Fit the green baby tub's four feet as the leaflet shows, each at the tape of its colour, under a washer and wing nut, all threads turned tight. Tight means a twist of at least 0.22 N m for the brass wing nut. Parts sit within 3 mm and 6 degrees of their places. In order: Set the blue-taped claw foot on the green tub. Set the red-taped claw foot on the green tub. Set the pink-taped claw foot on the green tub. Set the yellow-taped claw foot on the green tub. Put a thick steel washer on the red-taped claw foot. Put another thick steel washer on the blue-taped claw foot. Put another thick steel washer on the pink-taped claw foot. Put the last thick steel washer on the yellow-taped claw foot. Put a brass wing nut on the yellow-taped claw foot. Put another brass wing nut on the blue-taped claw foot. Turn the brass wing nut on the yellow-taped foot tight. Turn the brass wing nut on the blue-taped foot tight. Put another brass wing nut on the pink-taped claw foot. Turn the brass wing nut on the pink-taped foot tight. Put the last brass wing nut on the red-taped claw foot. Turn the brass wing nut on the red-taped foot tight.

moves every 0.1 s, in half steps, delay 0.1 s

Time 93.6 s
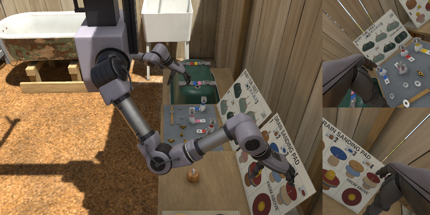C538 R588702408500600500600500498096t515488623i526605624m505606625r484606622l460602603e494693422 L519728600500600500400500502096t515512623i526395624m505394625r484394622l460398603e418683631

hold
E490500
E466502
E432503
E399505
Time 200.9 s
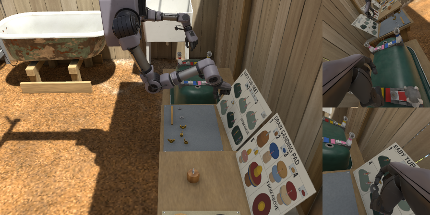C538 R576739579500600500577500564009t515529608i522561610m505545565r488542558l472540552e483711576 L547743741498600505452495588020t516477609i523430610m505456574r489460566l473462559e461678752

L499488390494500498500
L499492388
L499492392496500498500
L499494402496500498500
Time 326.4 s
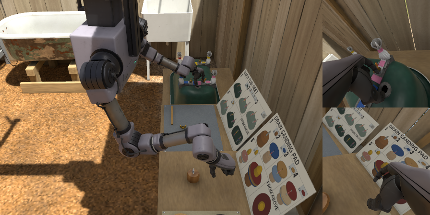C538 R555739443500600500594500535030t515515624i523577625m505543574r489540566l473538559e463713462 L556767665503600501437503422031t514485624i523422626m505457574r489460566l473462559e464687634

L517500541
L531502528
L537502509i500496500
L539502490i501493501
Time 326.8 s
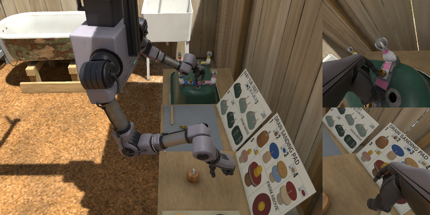C538 R555739443500600500594500535030t515515624i523577625m505543574r489540566l473538559e463713462 L559767672503600501437502422027t514485624i523430624m505457574r489460566l473462559e468686634

L535500470i501491501
L527498453i501490501
L500500453
L477502468
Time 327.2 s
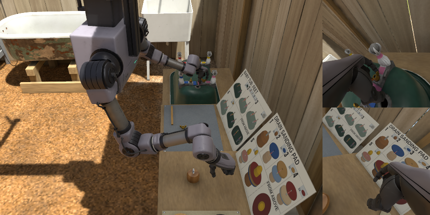C538 R555739443500600500594500535030t515515624i523577625m505543574r489540566l473538559e463713463 L564766666503600501438502422033t515485624i524418625m505457574r489460566l473462559e472691630

L467502489i500504501
L471502500i499506501
L480502504i499507500
Li499508500
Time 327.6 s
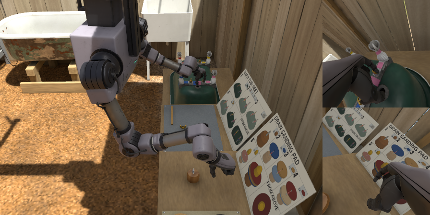C538 R555739443500600500594500535030t515515624i523577625m505543574r489540566l473538559e463713462 L559767663503600501437503422033t514485624i524417626m505457574r489460566l473462559e466689632

hold
Li500505500
hold
L491500506
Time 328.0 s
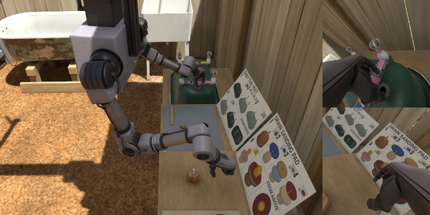C538 R555739443500600500594500535030t515515624i523577625m505543574r489540566l473538559e463713462 L558767664503600501437502422030t514485624i523423626m505457574r489460566l473462559e465688633

L484500512i500502499
L482500522
L488502531
L503502534i500499500
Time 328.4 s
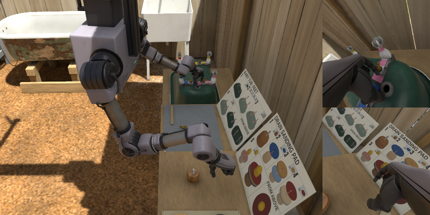C538 R555739443500600500594500535030t515515624i523577625m505543574r489540566l473538559e463713462 L556767667503600501437502422029t515485624i523426625m505457574r489460566l473462559e464686634

L515502534i500497500
L525502523
L531502510i501494501
L535500493i501493501
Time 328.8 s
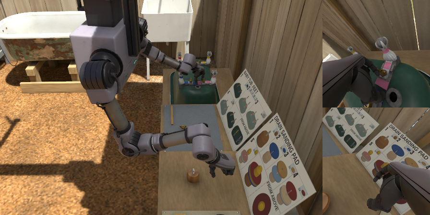C538 R555739444500600500594500535030t515515624i523577625m505543574r489540566l473538559e463713462 L559767672502600501437502422028t515485624i523428625m505457574r489460566l473462559e468687634

L532500479i501493501
L522500471i500495500
L510500469
L501500475
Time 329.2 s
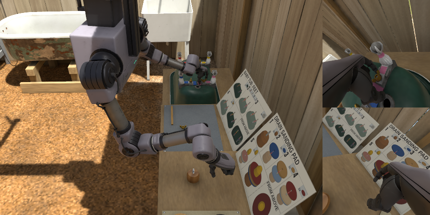C538 R555739444500600500594500535030t515515624i523577625m505543574r489540566l473538559e463713463 L564767669502600501438502422032t515485624i524418626m505457574r489460566l473462559e472690630

L496500480i500503500
L503500487i499505500
L507498492i499507500
L502498489i499509500
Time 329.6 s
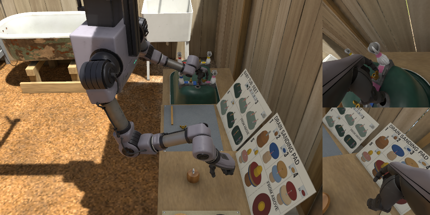C538 R555739444500600500594500535030t515515624i523577625m505543574r489540566l473538559e463713462 L564767666502600501438502422034t514485624i524416626m505457574r489460566l473462559e471691630

L488500484i499509500
L477502480i499510499
L472500483i499511499
L469502488i499514499
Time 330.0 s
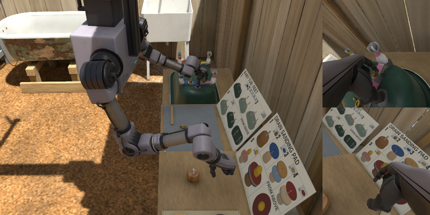C538 R555739444500600500594500535030t515515624i523577625m505543574r489540566l473538559e463713462 L562767664503600501437503422035t514485624i524414626m505457574r489460566l473462559e469690630

L468502495i498517499
L465504501i498521498
L464504506i498525498
L465504509i497528497
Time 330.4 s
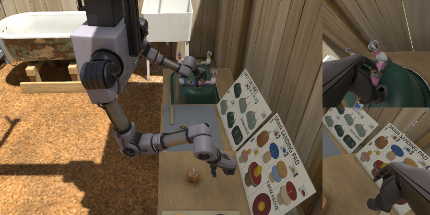C538 R556739443500600500594500535030t515515624i523577625m505543574r489540566l473538559e463713462 L559766662504600500436503423037t514485624i525409626m505457574r489460566l473462559e465688633

L468504511i497531496
Li497533495
Li497535495
Li497537494
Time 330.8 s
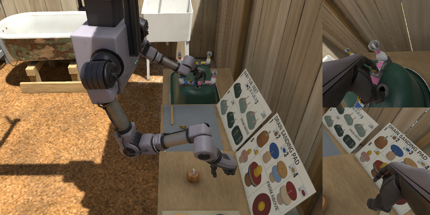C538 R556738443500600500594500535030t515515624i523577625m505543574r489540566l473538559e463713462 L558766663504600500435502424037t514485624i524410626m505457574r489460566l473462559e464686634

Li497539493
L467506509i496540491
Li496540491
hold
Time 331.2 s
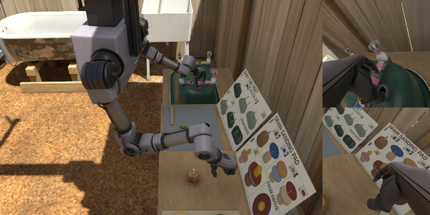C538 R556738443500600500594500535030t515515624i523577625m505543574r489540566l473538559e463713462 L559766663504600500435503424034t514485624i524415626m505457574r489460566l473462559e464686634

hold
hold
Li501484505
Li502474508
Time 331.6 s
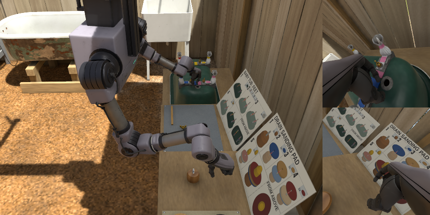C538 R554739444500600500594500535030t515515624i523577625m505543574r489540566l473538559e462713462 L553767665502600501437502422016t515485624i521451617m505457574r489460566l473462559e462685635

Li502474507
hold
hold
hold
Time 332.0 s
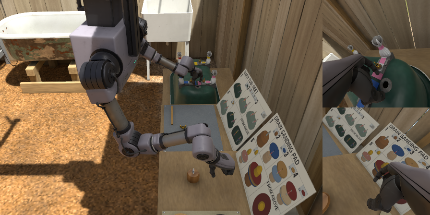C538 R555739443500600500594500535030t515515624i523577625m505543574r489540566l473538559e463713462 L554767664502600501437502422030t515485624i523423626m505457574r489460566l473462559e462686635

L515498501
L527498500
L535496501
L536494498
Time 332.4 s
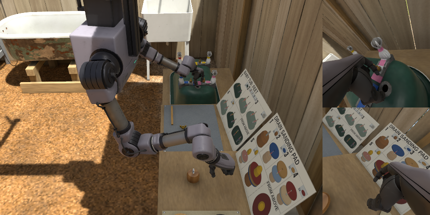C538 R555739444500600500594500535030t515515624i523577625m505543574r489540566l473538559e463713462 L557767665502600501438502422028t515485624i523427625m505457574r489460566l473462559e464687634

L542484495i501492500
L543468493i501487501
L542434493i502483501
L526410499502504498500i502480502
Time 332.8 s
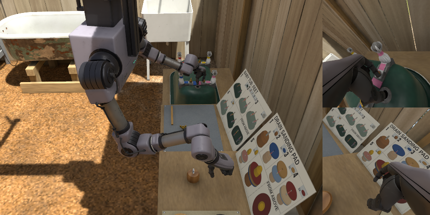C538 R554739443500600500594500535030t515515624i523577625m505543574r489540566l473538559e463713463 L562763664503600501438502422028t515485624i523428625m505457574r489460566l473462559e468688633

L502402498500506500500i500497500
L504404483500514502500i500503500
L526430447498534502500i499506500
L538462420498552502500
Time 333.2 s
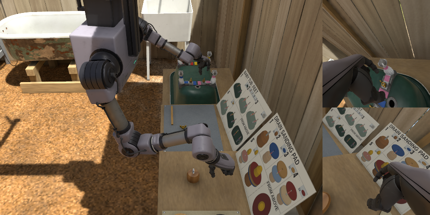C538 R555739444500600500594500535030t515515624i523577625m505543574r489540566l473538559e463713462 L565743662503600502432504427032t515485624i523420625m505457574r489460566l473462559e469667647

L535486405498562502500
L532494401498566500500
L523498405498566500500
L511498406498566500500
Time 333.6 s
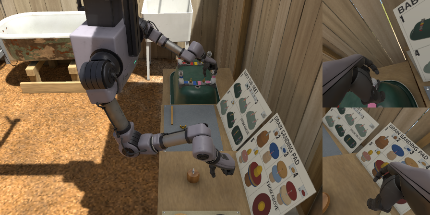C538 R555739443500600500594500535030t515515624i523577625m505543574r489540566l473538559e463713462 L572740643502600500407502462031t515485624i523423625m505457574r489460566l473462559e471664648

L496500405500566500500
L486500407500566500500
L476500405498566500500
L469498404498566500500
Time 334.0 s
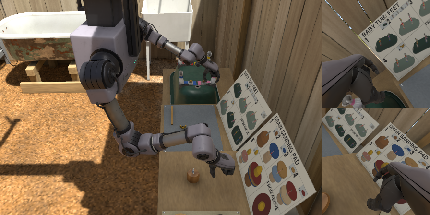C538 R555739443500600500594500535030t515515624i523577625m505543574r489540566l473538559e463713462 L570740623502600500400502510031t515485624i523423625m505457574r489460566l473462559e470667647

L466498405500566502500
L463500404500566502500
L460500406498564502500
L453498406498566502500
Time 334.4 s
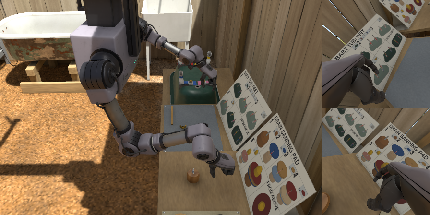C538 R555739443500600500594500535030t515515624i523577625m505543574r489540566l473538559e463713462 L563739603501600500416501553031t515485624i523423625m505457574r489460566l473462559e470668646

L446498409498564502500
L438498411500562502500
L431500416500558502500
L425500418500556502500
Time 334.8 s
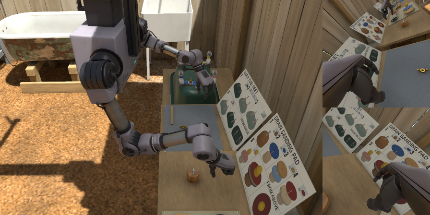C538 R555739443500600500594500535030t515515624i523577625m505543574r489540566l473538559e463713462 L552739585501600500448501585031t515485624i523423625m505457574r489460566l473462559e468676642

L421500425498552502500
L418500430498550502500
L421500437500544502500
L431500443500538502500
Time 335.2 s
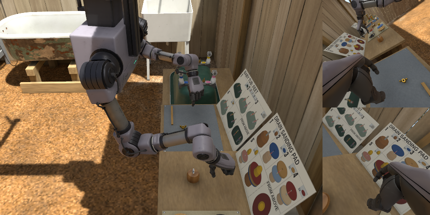C538 R555739443500600500594500535030t515515624i523577625m505543574r489540566l473538559e463713462 L535739570501600499482501598031t515485624i523423625m505457574r489460566l473462559e463687633

L446500458501530504500
L466500475501520504500
L483500489
hold
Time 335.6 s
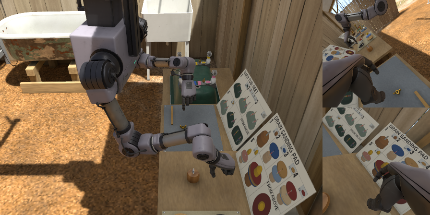C538 R555739443500600500594500535030t515515624i523577625m505543574r489540566l473538559e463713462 L526739562500600500501500600031t515485624i523423625m505457574r489460566l473462559e457698622

hold
hold
L500518500i500501500
L502540500t501496500i500505500
L504566499
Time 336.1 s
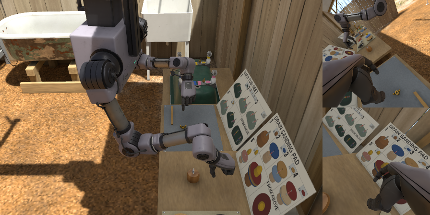C538 R555739444500600500594500535030t515515624i523577625m505543574r489540566l473538559e463713462 L525740562500600500501500600031t515485624i523423625m505457574r489460566l473462559e456699619

L508582498t500496500
L508588498t500496500i500504500
L506584499t500496500i500504500
L506566501
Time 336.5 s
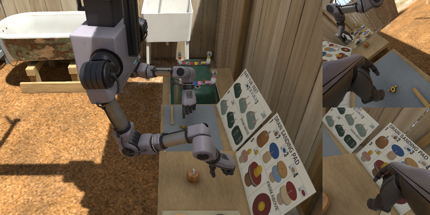C538 R555739443500600500594500535030t515515624i523577625m505543574r489540566l473538559e463713462 L527756561499600499501501600024t515481624i523428625m505457574r489460566l473462559e453706607

L504544501t500498500i500502500
L502520502t501487498i499512497m500500498r500500498l500500499
Lt500499500i500500501m500500501r500501500l500500501
Lt500494499i499506499m500499500r500500499l500500499
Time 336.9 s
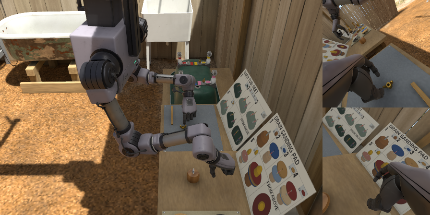C538 R555739443500600500594500535030t515515624i523577625m505543574r489540566l473538559e463713462 L527766561499600500501500600016t515476624i522433625m505457573r489460566l473462559e453709601

Lt499505501i500493501m500500501r500500501l500500501
hold
hold
hold
